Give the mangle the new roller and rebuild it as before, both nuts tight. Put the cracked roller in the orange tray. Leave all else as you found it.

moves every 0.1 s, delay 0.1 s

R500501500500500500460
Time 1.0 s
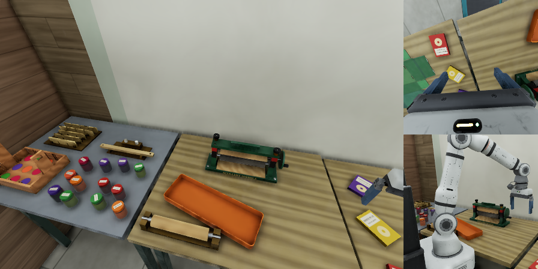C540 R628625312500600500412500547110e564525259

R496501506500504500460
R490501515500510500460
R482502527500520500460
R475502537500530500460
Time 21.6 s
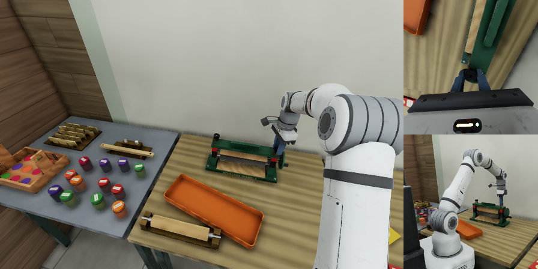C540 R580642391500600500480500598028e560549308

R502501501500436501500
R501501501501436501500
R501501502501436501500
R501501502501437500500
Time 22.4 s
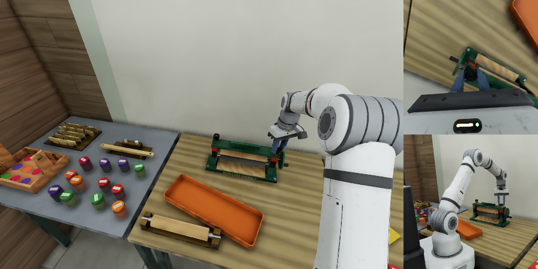C540 R581642391501600500409500459028e559549308

R500501502500436502500
R499501502500436502500
R499501501500437501500
R499501501500437501500
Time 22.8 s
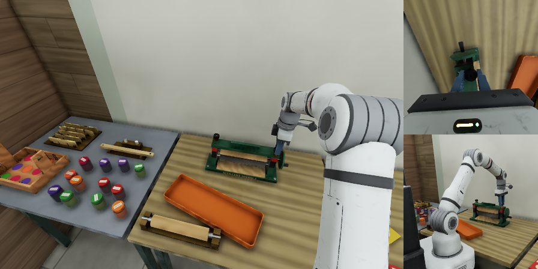C540 R581642391501600500475500403028e559549308

R499501501500436501500
R499501500499436501500
R499501500499437501500
R499501500499441501500
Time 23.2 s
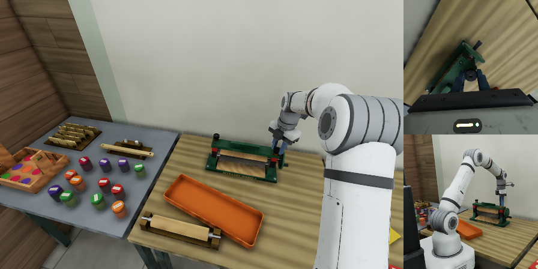C540 R581642391500600500560500420028e559549308

R500501500500461501500
hold
hold
R500501500500500500500
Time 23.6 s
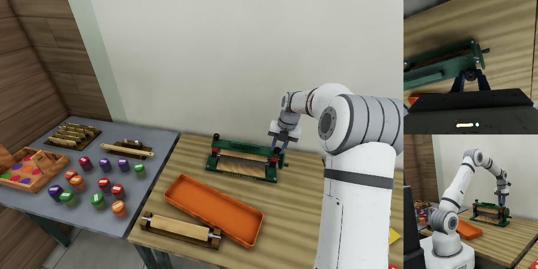C540 R581642391500600500589500455028e560549308

hold
hold
R500501500500500500511
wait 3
R500501499500504500500
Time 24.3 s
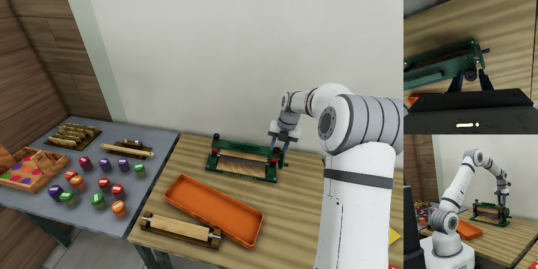C540 R581642391500600500589500455039e559549308

R500501499500525500500
R500501500500548500500
R500501500500561500500
R500501500500563500500
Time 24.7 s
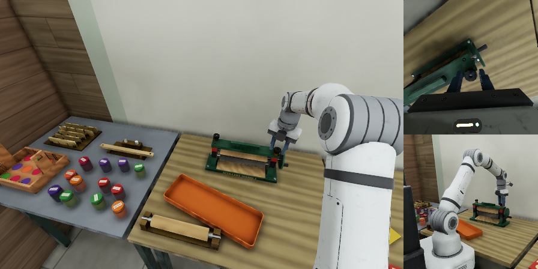C540 R581642391500600500569500428039e559549308

R500500499500563500500
R500500499499563500500
R500501500499563500500
R500502500500564500500
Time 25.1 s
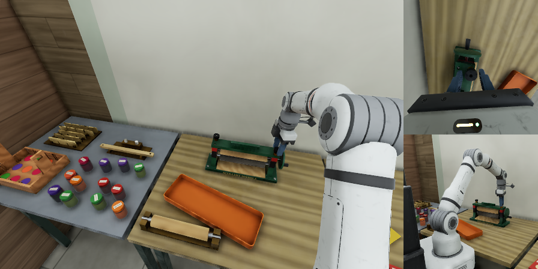C540 R581642391500600500487500401039e560549308

R499501500500564499500
R499500499500563499500
R500501500499563500500
R500501500500563500500
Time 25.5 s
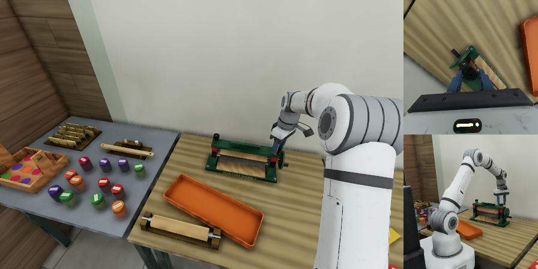C540 R580642391500600500415500448039e559549308

R500501500500563500500
R499501500500563500500
R500501500500564500500
R501501500500564500500
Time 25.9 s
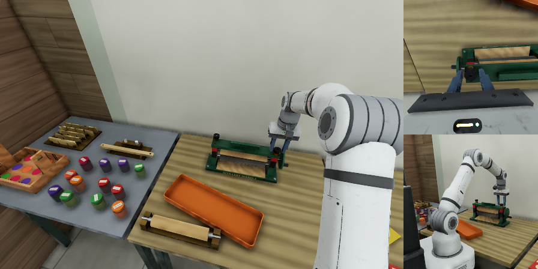C540 R580642391500600500406500534039e560549308

R500501500500563500500
R500501499500563500500
R500501500499563500500
R500500500499564500500
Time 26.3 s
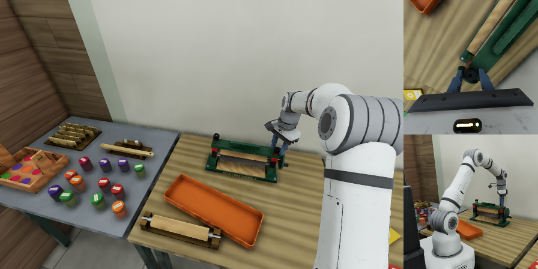C540 R580642391500600500468500595039e559549308

R500501500500564499500
R500501500500563499500
R500501500500563500500
R500501500500563500500
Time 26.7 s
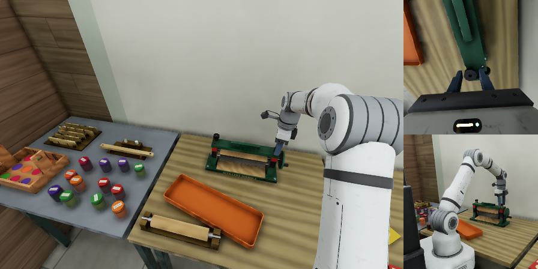C540 R581642391500600500554500584039e559549308

R500501500500563499500
R499500499500559499500
R500501500500539500500
R500501500500516500500
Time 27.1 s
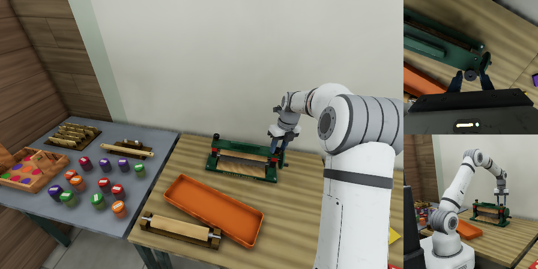C540 R581642391500600500599500512039e559549308

hold
hold
R500501499500499500479
hold
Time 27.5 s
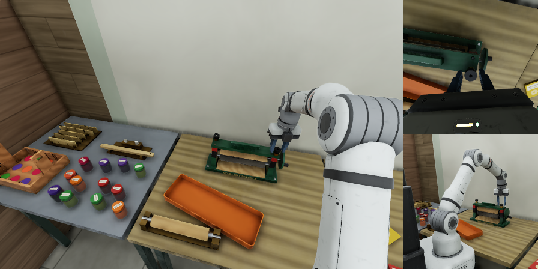C540 R580642391500600500600500498039e560549308

R500501500500500500500
hold
hold
hold
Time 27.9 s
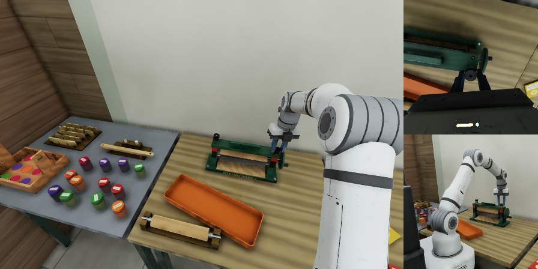C540 R580642391500600500600500498028e559549308

R500501500500496500500
R500501500500475500500
R500500500500452500500
R500500500500440500500
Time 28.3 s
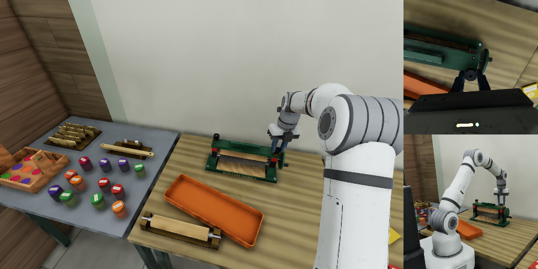C540 R580642391500600500599500511028e559549308

R500500500500437501500
R501500500500437501500
R501500500500437501500
R501500500500437501500
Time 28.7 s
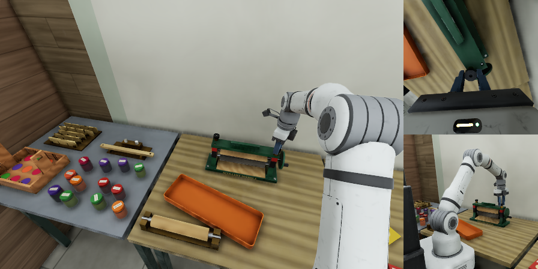C540 R580642391500600500555500583028e559549308

R501500500500436501500
R501500500500436501500
R501500501500437501500
R501499501500437501500
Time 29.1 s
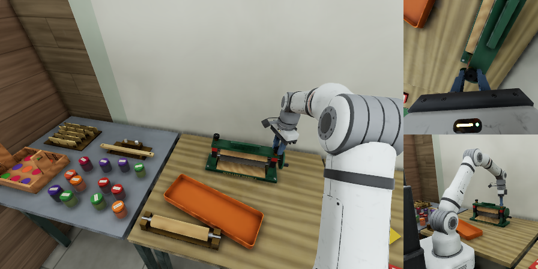C540 R580642391500600500469500595028e559548308

R501499501500437500500
R501499501500437500500
R501499501500437500500
R500499501500436500500
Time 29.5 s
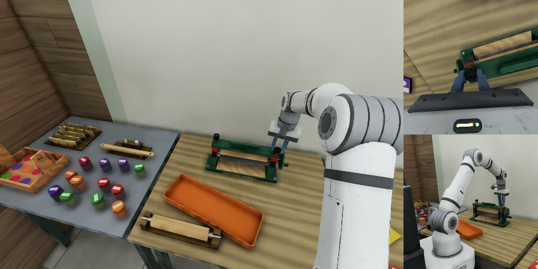C540 R580642391500600500407500536028e559548308

R500501501500436500500
R500501500500437500500
R500501500500437501500
R500500500500437501500
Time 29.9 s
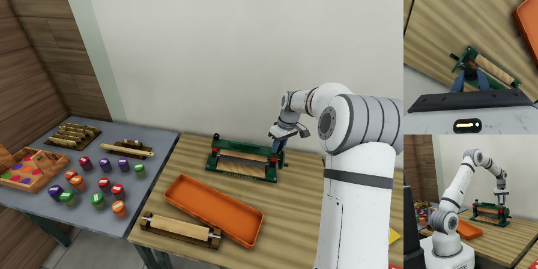C540 R580642391500600500414500449028e559549308

R500500500500437501500
R500501500501436500500
R500501500501436500500
R500501500500437500500
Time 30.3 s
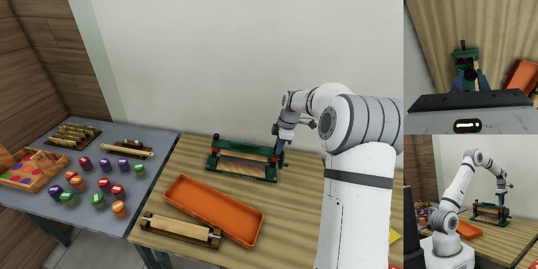C540 R580641391500600500486500401028e559549308

R500500500500437500500
R500501500500437501500
R500500500500441501500
R500501500500461500500
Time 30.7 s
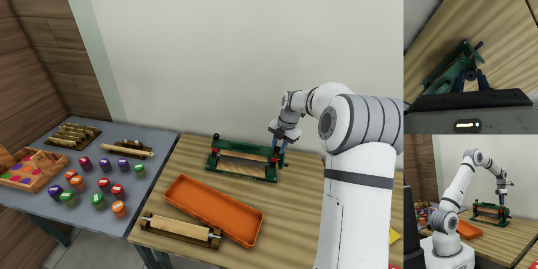C540 R580641391500600500568500427028e559548308

hold
hold
hold
R500491499
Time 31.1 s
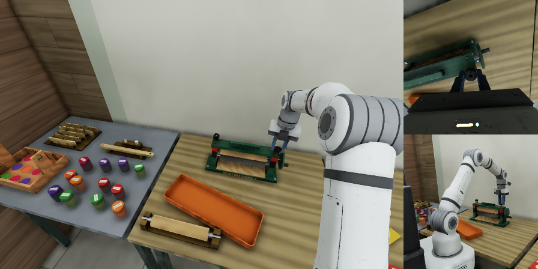C540 R580641391500600500589500454028e559549308

R502482499500501500500
R509481497500505500500
R518490495500511500500
R530504492500519500500
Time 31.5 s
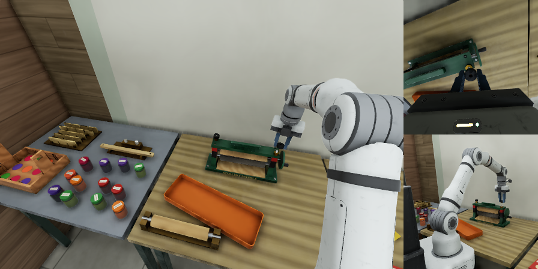C540 R583635390500600500587500450028e560547306

R539516489500526500500
R542527488500531500500
R540534489500534500500
R535540490500537500500
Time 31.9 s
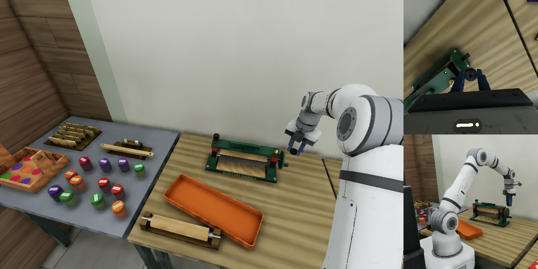C540 R598642386499600500562500422028e566548306

R530544491500538499500
R523548493500537499500
R518550495500536499500
R512552496500533500500
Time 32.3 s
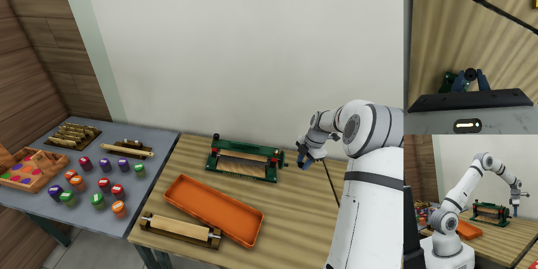C540 R609660382500600500514500401028e574555309

R509551497500529500500
R504543498500521500500
R501533500500513499500
R500522500500506499500
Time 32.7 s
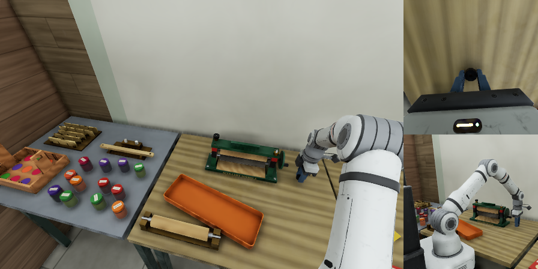C540 R612679381499600500477500403028e579564315

R500513500500502500500
R500506500
hold
hold
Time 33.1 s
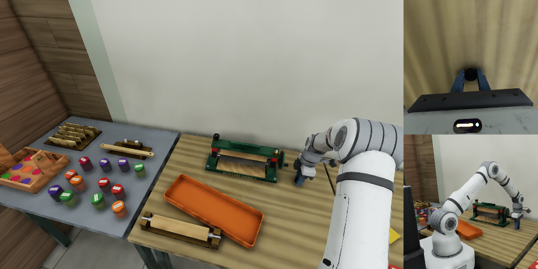C540 R613683381500600500474500404028e580567317

R500501500
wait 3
R500501500500500500513
hold
hold
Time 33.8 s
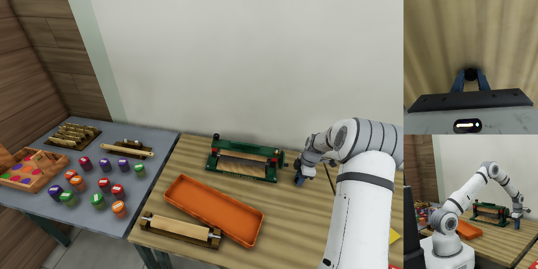C540 R613683381500600500474500404028e580567317

hold
R500501500
hold
R500497500
R500488500
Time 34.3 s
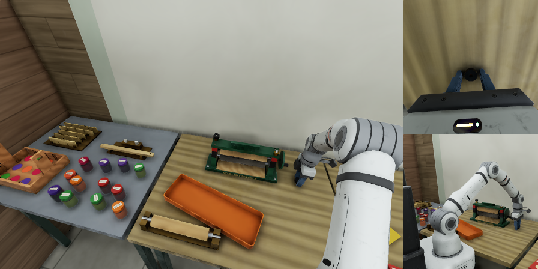C540 R613684381500600500474500404041e580567317

R499477499500506500500
R499466499500520500500
R499459500500535500500
R498458501500546500500
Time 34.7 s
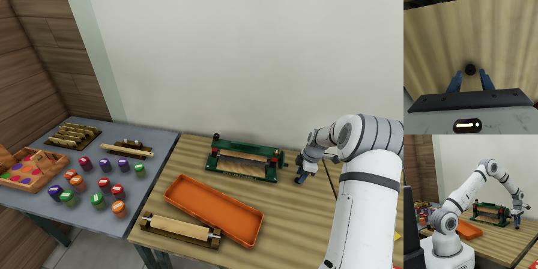C540 R612675381500600500463500407041e579562314

R496460501500551500500
R494463502499553500500
R493466502499554500500
R491468502500554500500
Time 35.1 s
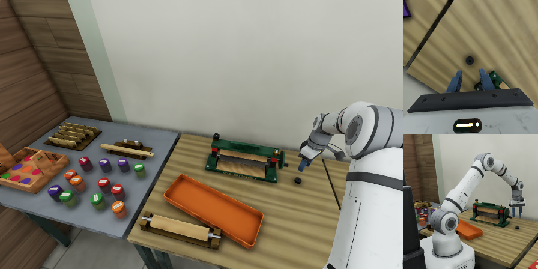C540 R611658382500600500412500452041e575555309

R489470503500553499500
R486471504500553500500
R482475505499553500500
R478478506499554500500
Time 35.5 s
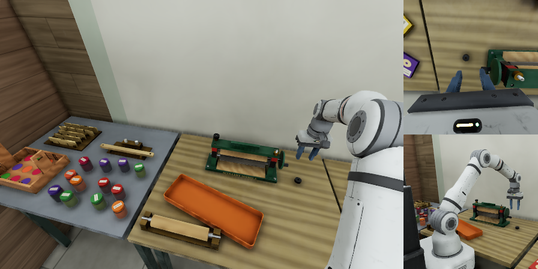C540 R607645383500600500403500526041e571550305

R474482507500554500500
R469488508500553500500
R466495509500553500500
R463503511500553500500
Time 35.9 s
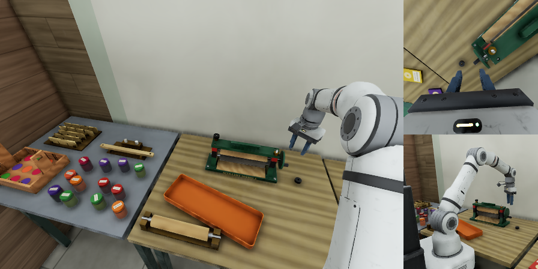C540 R596637386500600500447500585041e566547305

R464510510500550500500
R472520507500542500500
R482524504500530500500
R492521502500516500500
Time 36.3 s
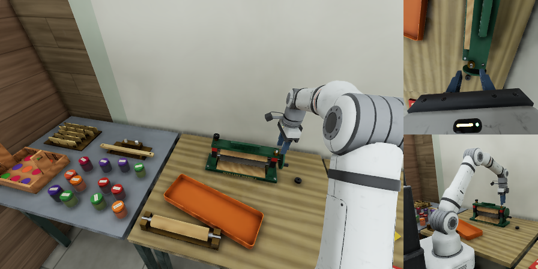C540 R583640390500600500513500599041e560548307

R498513501
R500506500
hold
hold
